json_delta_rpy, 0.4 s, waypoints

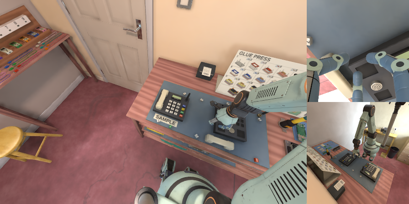R 363 -26 886, 0 -1 -100, 56 -83 1, 34, tips 0 -25 146, 22 12 147, -22 12 146. Base. Camera 33 235 1508, 44 18 -88, 38 -92 0

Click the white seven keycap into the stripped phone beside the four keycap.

{"arm": {"position": {"x": -80.1, "y": 58.7, "z": -22.0}, "rotation": {"roll": 0.5, "pitch": 0.5, "yaw": 14.5}, "thumb": {"thumb_x": 0.0, "thumb_y": -0.2, "thumb_z": -0.1}, "index": {"index_x": 0.1, "index_y": 0.1, "index_z": 0.0}, "middle": {"middle_x": -0.2, "middle_y": 0.0, "middle_z": -0.1}}, "base": {"forward": 0.0, "left": -0.1, "turn_left": 0.0}}
